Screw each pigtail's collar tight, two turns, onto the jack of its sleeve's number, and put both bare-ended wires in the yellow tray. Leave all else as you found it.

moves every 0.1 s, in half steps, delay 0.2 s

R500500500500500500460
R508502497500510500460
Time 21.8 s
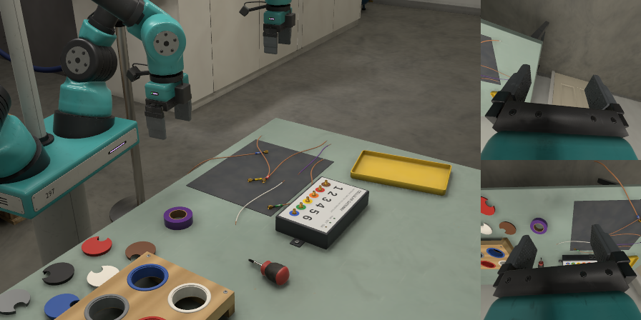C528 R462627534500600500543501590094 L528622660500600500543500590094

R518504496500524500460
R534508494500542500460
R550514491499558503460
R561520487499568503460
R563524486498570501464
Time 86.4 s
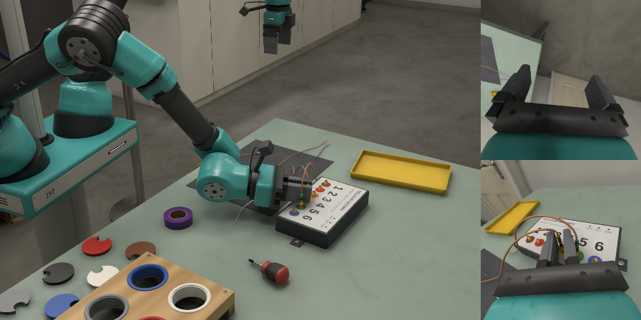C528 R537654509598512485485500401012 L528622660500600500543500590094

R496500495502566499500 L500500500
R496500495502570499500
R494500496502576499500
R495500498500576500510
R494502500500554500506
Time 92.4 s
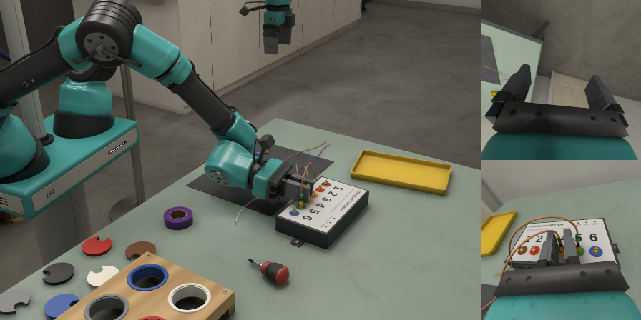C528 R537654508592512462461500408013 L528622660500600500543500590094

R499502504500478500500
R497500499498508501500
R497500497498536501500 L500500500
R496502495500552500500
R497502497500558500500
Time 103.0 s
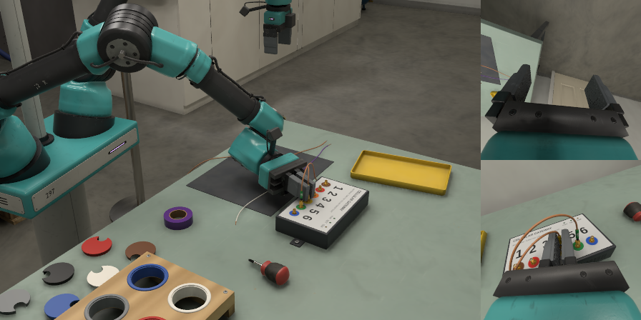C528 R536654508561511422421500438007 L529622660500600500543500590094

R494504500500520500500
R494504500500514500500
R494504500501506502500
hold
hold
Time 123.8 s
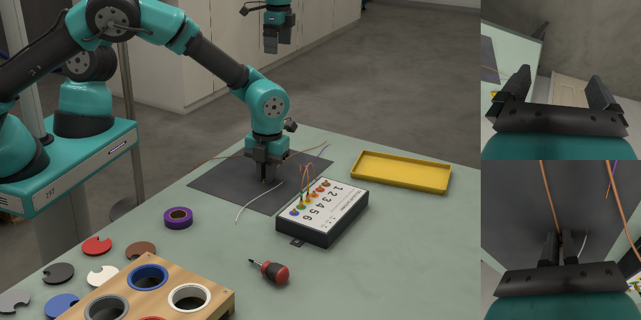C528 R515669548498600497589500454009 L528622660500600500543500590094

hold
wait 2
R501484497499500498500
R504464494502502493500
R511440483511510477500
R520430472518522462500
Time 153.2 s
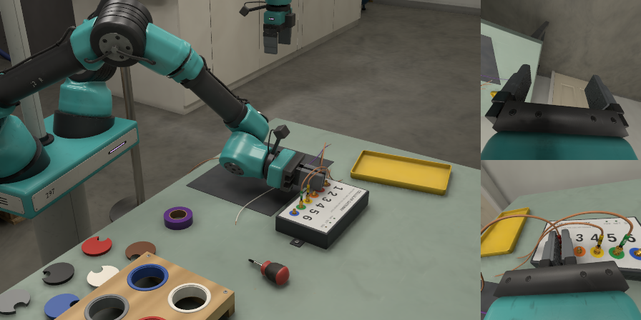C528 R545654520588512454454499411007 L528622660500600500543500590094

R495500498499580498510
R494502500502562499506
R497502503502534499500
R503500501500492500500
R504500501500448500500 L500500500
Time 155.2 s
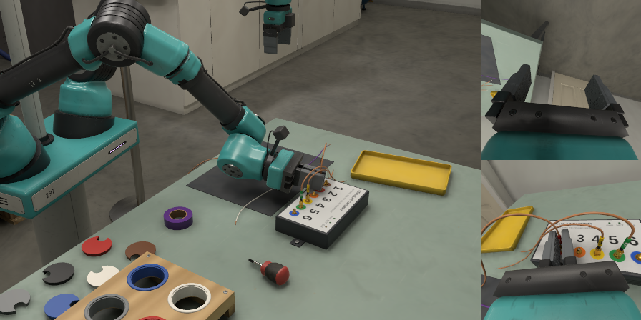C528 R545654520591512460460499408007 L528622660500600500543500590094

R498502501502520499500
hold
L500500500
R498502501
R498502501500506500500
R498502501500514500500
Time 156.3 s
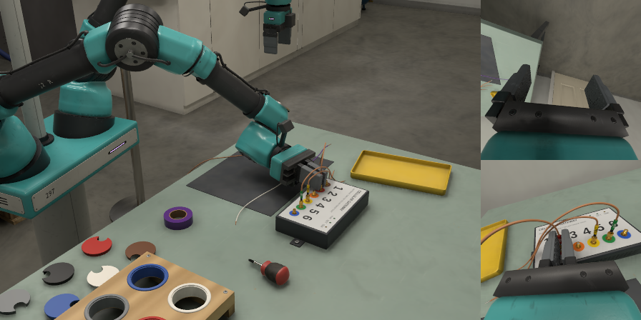C528 R545654520569512429428499430007 L528622660500600500543500590094

R498502501502522499500
R498502501500522500500
R498502501500522500500
R498502501500516500500
hold
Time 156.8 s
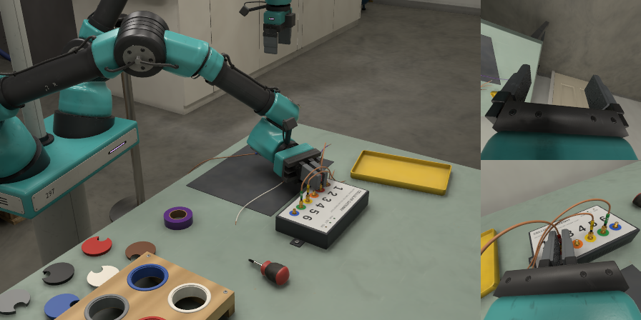C528 R544654520555512417417500445008 L528622660500600500543500590094

hold
R500500500500500500500
hold
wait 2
R500500500500500500510
R500500500500500500506
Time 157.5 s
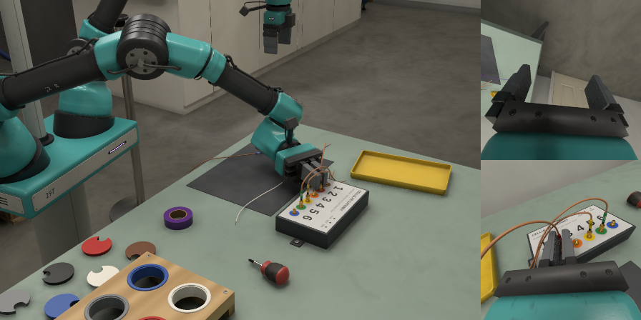C528 R544654520551512415414500448008 L528622660500600500543500590094

hold
hold
hold
hold
hold
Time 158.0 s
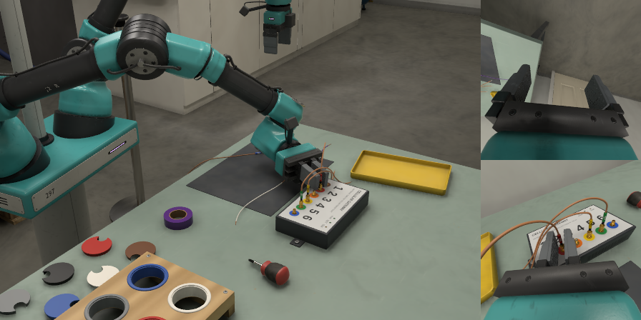C528 R544654520551512415414500448014 L528622660500600500543500590094

R488498521500498506500
R477494544498490513500
R477486555492470526500
R482486551486452539500
R484482550482444545500
R486486550479442543508
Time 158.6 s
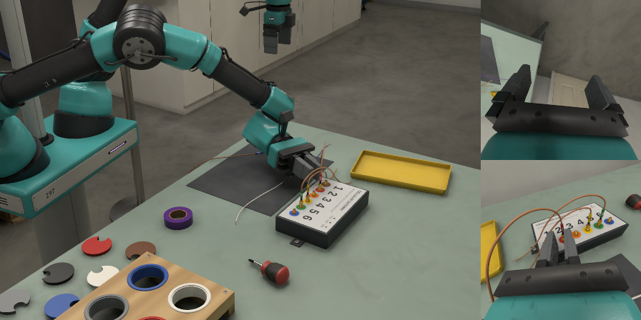C528 R541653527558515420421490440014 L528622660500600500543500590094

R484486550476440540500
R483488553473440539500
R483490553472440535500
R483490553471440533500
R481492553469438532500
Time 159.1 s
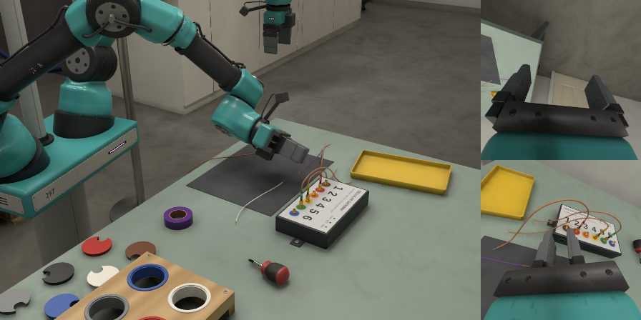C528 R536649541584530455474451417022 L528622660500600500543500590094

R479494554468436528500
R479496554467436526500
R478498552466438523500
R476500551463436521500
R476502547462438520500
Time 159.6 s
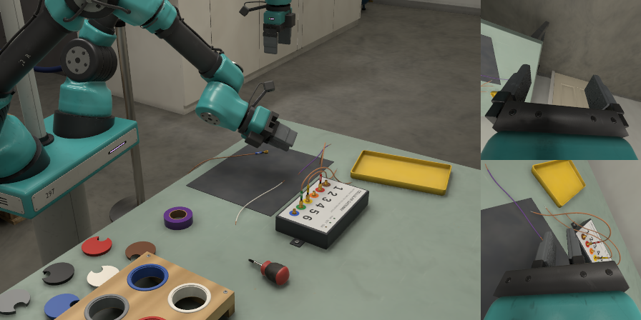C528 R530647556588548494534429439022 L528622660500600500543500590094

R477500544464438517500
R477502542464436517500
R476506540463438515500
R478506540462436513500
R479506537462436513500
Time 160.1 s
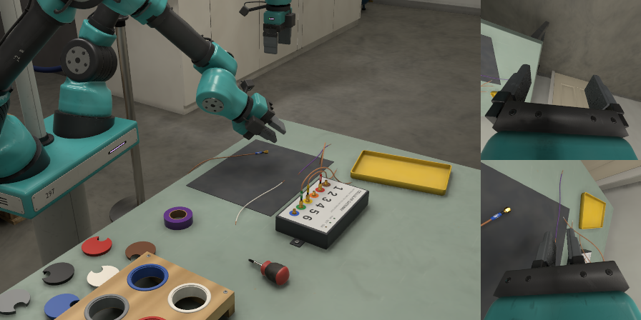C528 R523648568572566523568426498022 L528622660500600500543500590094

R480508533462436513500
R480510528462436511500
R480512526462436511500
R481514524462438513500
R484516521463438515500
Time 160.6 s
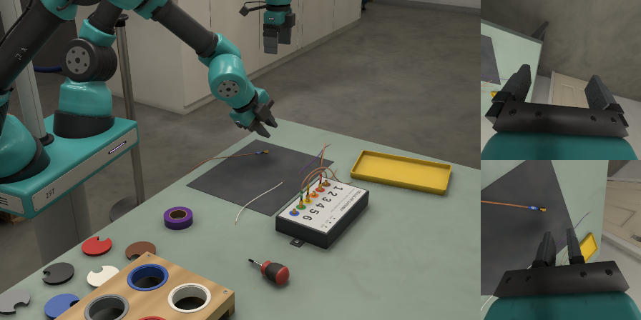C528 R516650577546583532556445562022 L528622660500600500543500590094

R487516517461438516500
R489518512461438516500
R492520507465444516500
R495522504468450518500
R496524501476464515500
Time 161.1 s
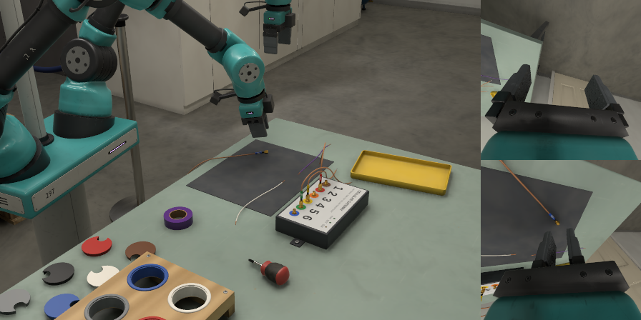C528 R512654582518597517511481597022 L528622660500600500543500590094

R498524501484476510500
R498516501491488505500
hold
R500500500
hold
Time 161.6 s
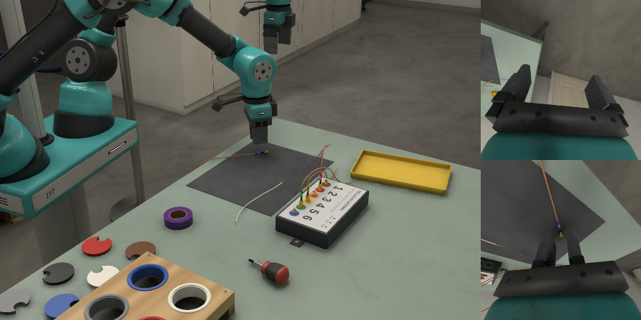C528 R511660583503600501482500598022 L528622660500600500543500590094

hold
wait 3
R504514499500498500500
R505530496500496500500
R505536496500496500500
R504532499
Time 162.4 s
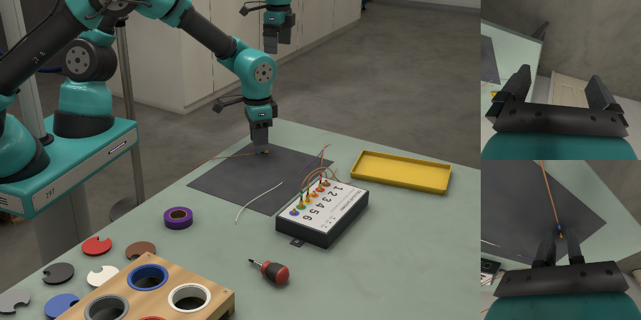C528 R512662583503600501481500598022 L528622660500600500543500590094

R502524499500498500500
R500516500
R500510500
R500508500
hold
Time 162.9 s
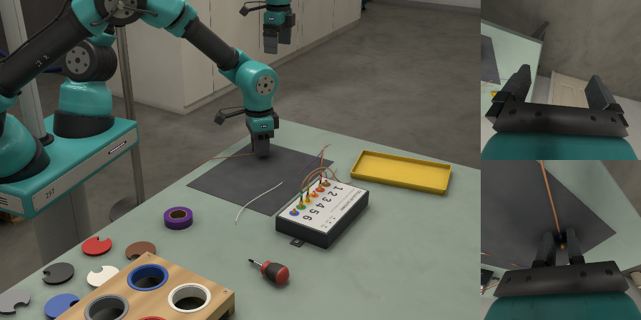C528 R512668582503600501479500598022 L528622660500600500543500590094

hold
hold
hold
hold
R500502500500500500478
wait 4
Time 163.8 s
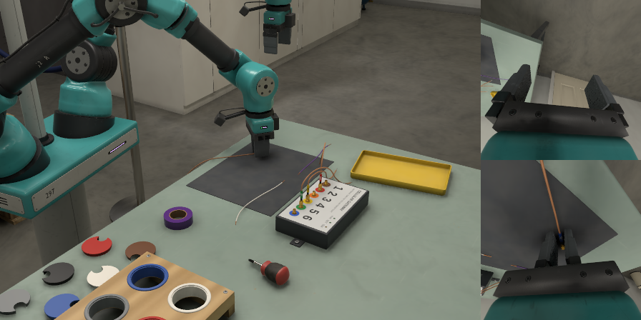C528 R512669582503600500479500598011 L528622660500600500543500590094

hold
hold
hold
hold
hold
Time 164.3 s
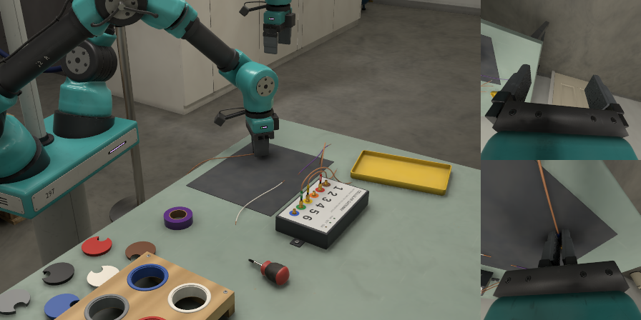C528 R512669582503600500479500598008 L528622660500600500543500590094

R500498500
R500486494501502497500
R498468484502506495500
R497454461509520490500
R495448438516538484500
R496456429523554481500
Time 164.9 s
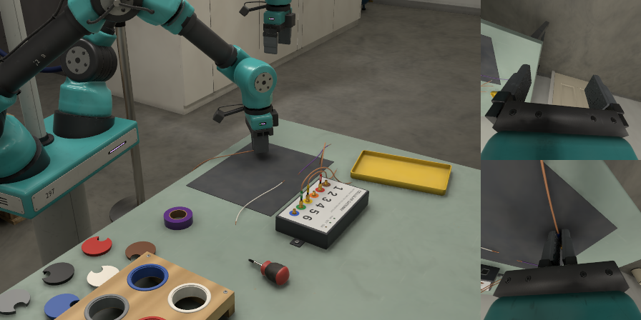C528 R512664580506600502483499598008 L528622660500600500543500590094

R496468429527562480500
R498476427529568481500
R501480432530566483500
R503484431532566482500
R504486433534564482500
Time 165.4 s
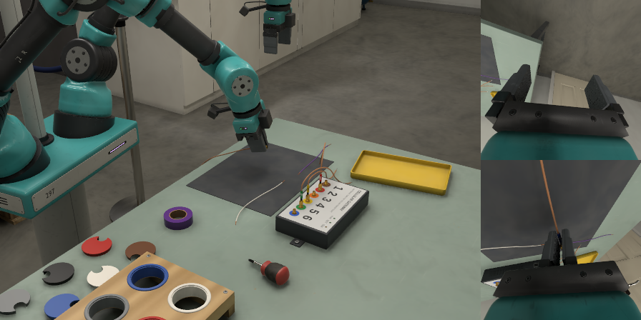C528 R511655562526596515529478593008 L528622660500600500543500590094

R505486435534564482500
R507488436536564483500
R508490438538562482500
R508490438538560482500
R508490438540558482500
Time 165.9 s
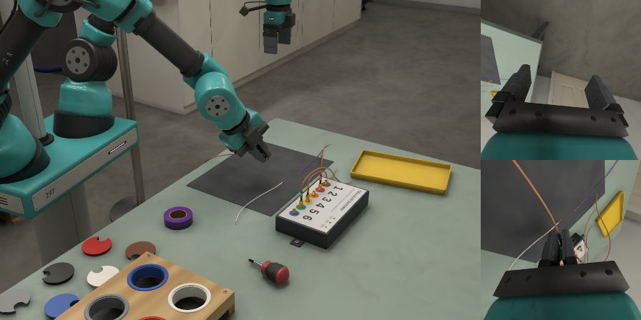C528 R513651543554582520570443543008 L528622660500600500543500590094

R510492439542558481500
R512494438546556480500
R511496441547554477500
R510496444549552476500
R512496445550552474500
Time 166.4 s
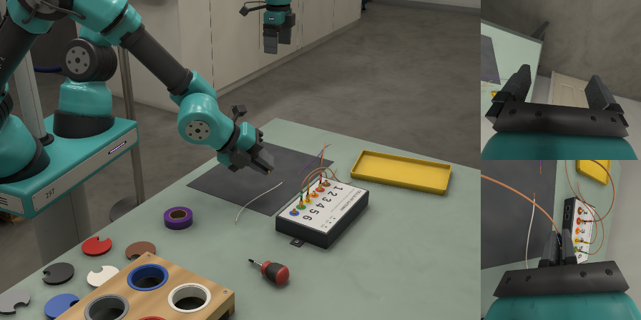C528 R516649526576563514564427477008 L528622660500600500543500590094

R513498447550550474500
R512498449550548472500
R512500449551544469500
R514502450554542466500
R514504455553538464500
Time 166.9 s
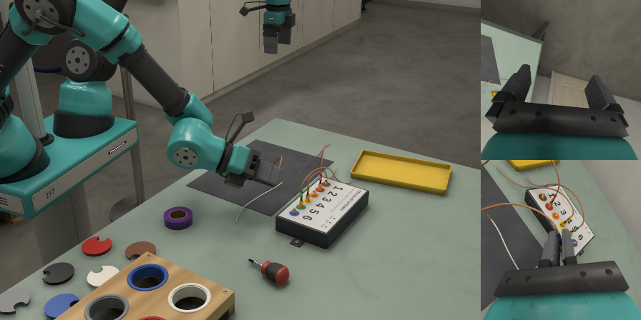C528 R519648512592539498523442422008 L528622660500600500543500590094

R516508461553536462500
R517508464548532462500
R519510470542526462500
R524510477528518471500
R526510484515510482500
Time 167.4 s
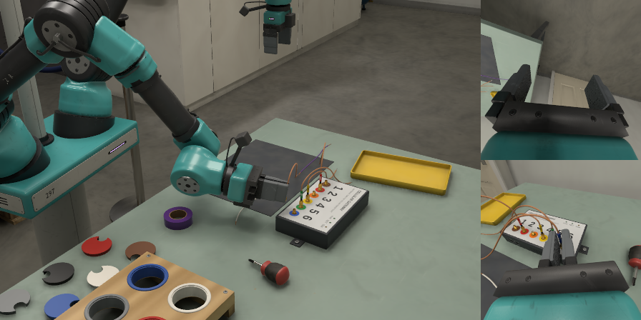C528 R524649501597512479481487403008 L528622660500600500543500590094

R519506493
R508502497501502497500
hold
hold
hold
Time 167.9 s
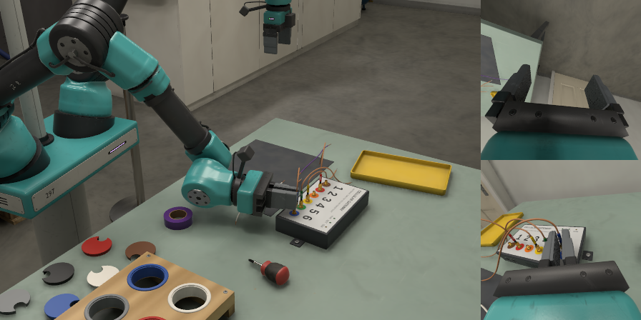C528 R529651498596503473473500404008 L528622660500600500543500590094

hold
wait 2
R498504501
R496506501
R496506501
hold
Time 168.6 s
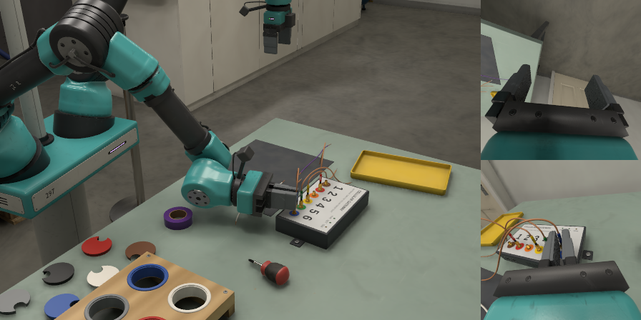C528 R528652498596504473473500404008 L528622660500600500543500590094

hold
hold
R500502500
hold
hold
hold
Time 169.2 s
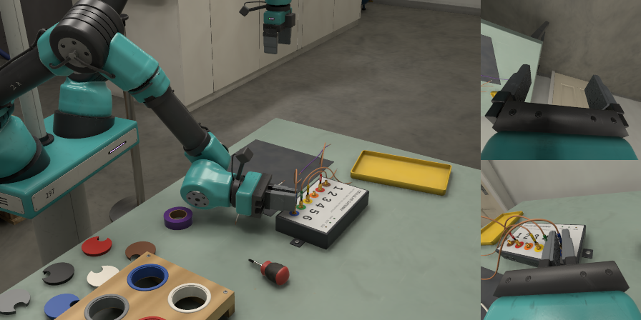C528 R528652498596504473473500404008 L528622660500600500543500590094

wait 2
R500502500
R500504500
hold
R502502499
R503502501
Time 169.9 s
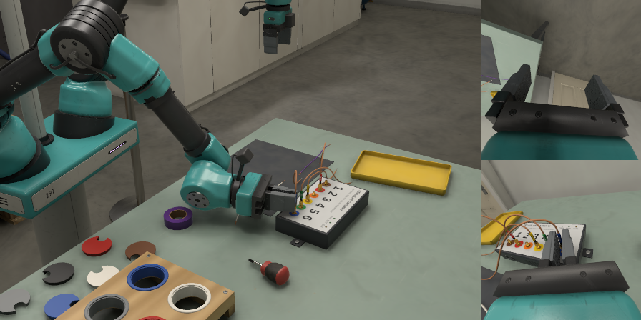C528 R528653498596503473473500404008 L528622660500600500543500590094

R501500502
R499500503
R496498501
hold
R497500499
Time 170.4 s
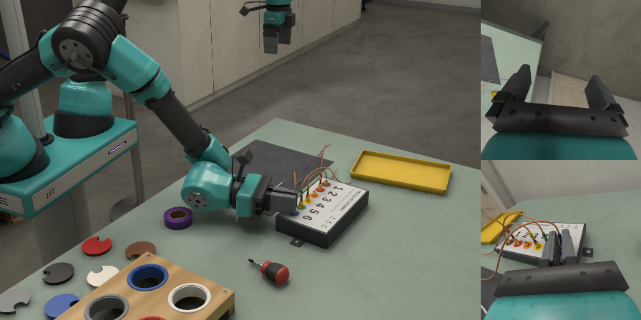C528 R528653498596504473473500404008 L528622660500600500543500590094

hold
R498502501
hold
R498502501500500500500
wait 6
R500502500501522502500
R499500498501542504500
R499502498504552505500
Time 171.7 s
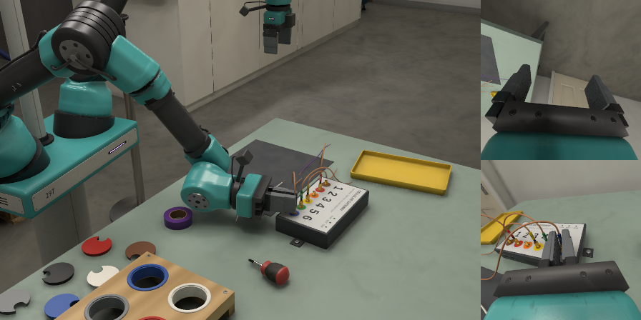C528 R528653498596503473473500404008 L528622660500600500543500590094

R500502500506550504510 L500500500
R500502500503536503505
R501500502503512501500
R504500499504482505500 L500500500
R506500498505456507500
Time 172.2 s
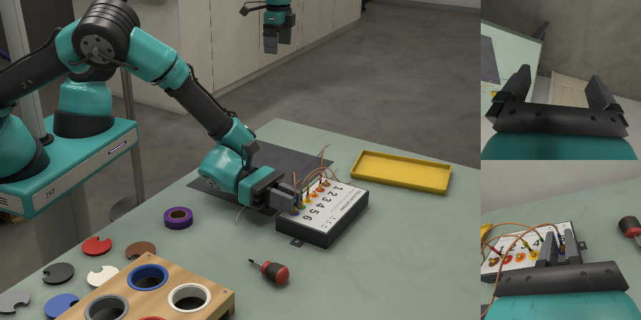C528 R528653497579507439439500421015 L528622660500600500543500590094

R504500499504446505500
R503500501501446502500
R501500502500448500500
R499500504500452500487
R499500504500466500500
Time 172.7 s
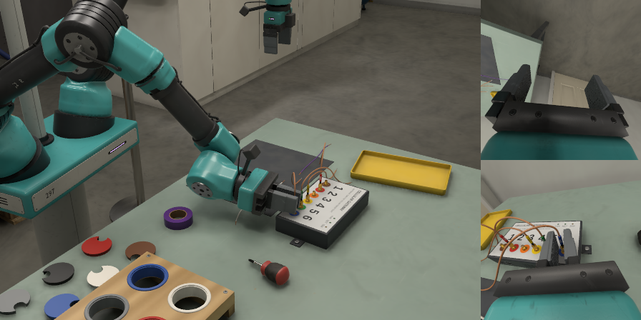C528 R529653498594512467467500406013 L528622660500600500543500590094

hold
R500500500500516500500
R499500498500542500500
R499500498502554499500
R499500498502560499500 L500500500
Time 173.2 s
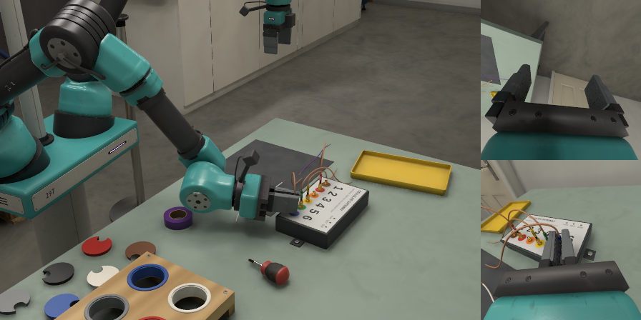C528 R529654498599512488488500401007 L528622660500600500543500590094

R497500499502562499500
R497500497502568499500
R495500498502574499500
R494502500502574499510
R494502502502552499506
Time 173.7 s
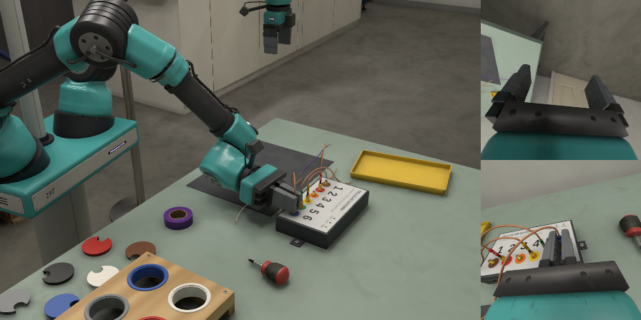C528 R529653497574512434433499426007 L528622660500600500543500590094

hold
R504498499499472498500
R506500500499436498500 L500500500
R503498501500424500500
R504500505500428500500
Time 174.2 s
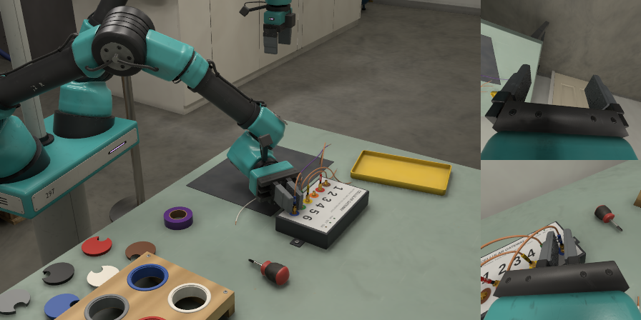C528 R528654497547512412412500453013 L529622660500600500543500590094

R501500504500432500500
R501502504500436500500 L500500500
R501500504500438500500
R499500504500444500487
R497502503500462500500
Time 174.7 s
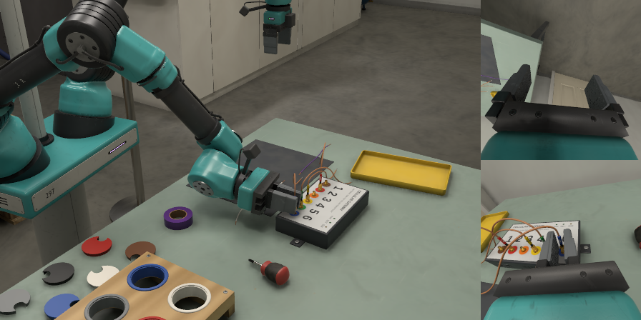C528 R529653497590512458458500409013 L528622660500600500543500590094

hold
R500500500500514500500
R499500498500542500500
R499500498500556500500
R499500498502560499500 L500500500
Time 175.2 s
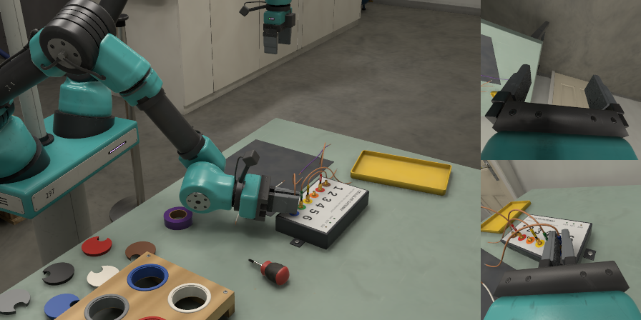C528 R529654498599512488488500401007 L528622660500600500543500590094

R497500499502562499500
R497500497502566499500
R495500498502572499500
R495500498502576499500
R494502502502556499500
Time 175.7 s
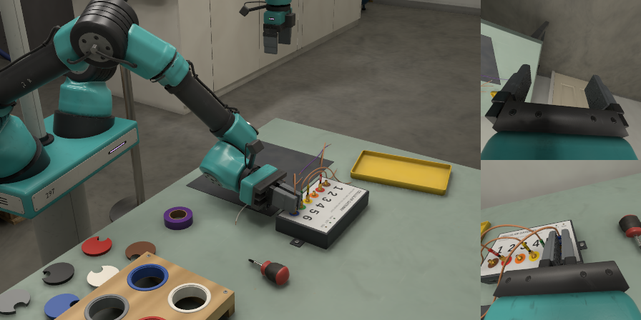C528 R529653497574512434433499426007 L528622660500600500543500590094

R497502503500524500500
hold
R496502501 L500500500
R496502501502500499510
R499502503500476500506
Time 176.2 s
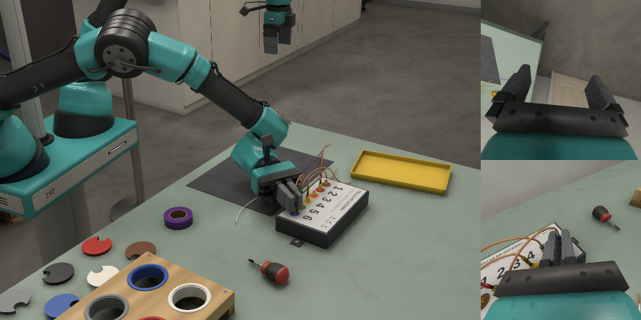C528 R528653496543512410410500457007 L528622660500600500543500590094

R503500501500442500500
R504498501500426500500
R503500503500426500500 L500500500
R502502506500430500500
R501500504500436500500
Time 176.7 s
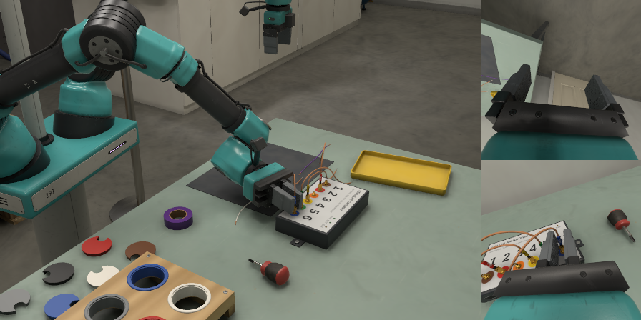C528 R528653497570512430429500429013 L529622660500600500543500590094

R501500504500438500500
R501500504500442500487 L500500500
R499500504500458500500
R498500501500476500500
R500500500500504500500
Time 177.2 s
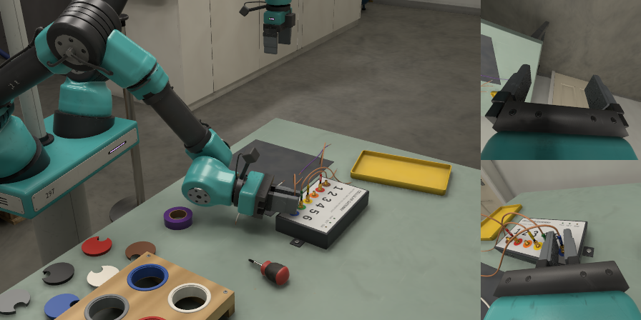C528 R529654498597512481481500402012 L528622660500600500543500590094

R499500498500534500500
R499500498500552500500
R499500498500560500500 L500500500
R497500499502562499500
R497500497502566499500
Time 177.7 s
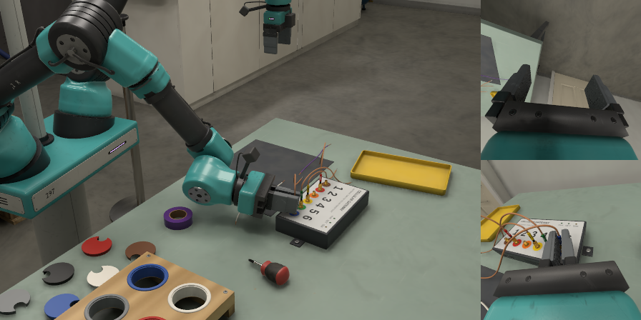C528 R529654498596512473473500404007 L528622660500600500543500590094

R495500498501572497500
R495500498501576497510
R494502502502560499506
R497502503502530499500
R503498501500486500500 L500500500
